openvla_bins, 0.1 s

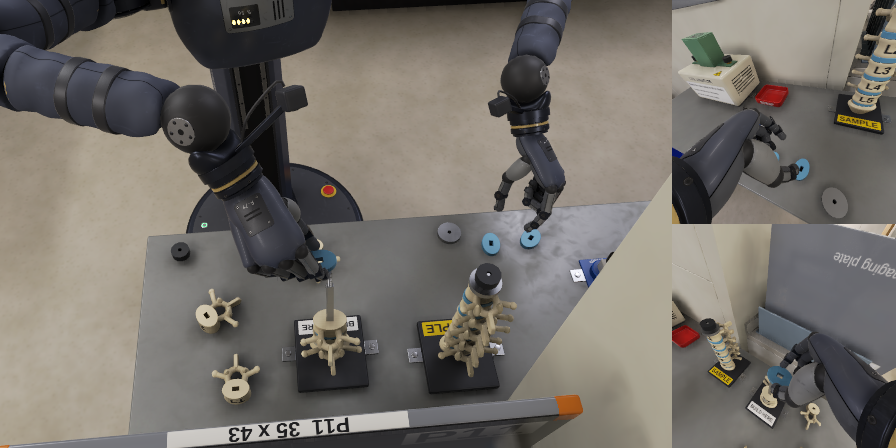R -24 42 752, 42 40 81, 29 79 -54, 15, tips 15 25 125, 15 67 126, 7 43 67, -10 41 59, -22 41 54. L 300 -16 1026, -33 77 55, -71 -58 39, 28, tips 15 -17 124, 15 -76 125, 6 -44 74, -10 -40 66, -21 -39 59. Base. Camera 926, 1 -57 -82

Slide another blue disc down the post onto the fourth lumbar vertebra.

131 129 130 127 128 129 1 128 128 128 128 129 128 128 128 127 128 128 128 128 128 128 138 126 136 128 127 123 74 128 128 128 128 128 128 128 128 128 128 128 128 128 128 128 128 128 128
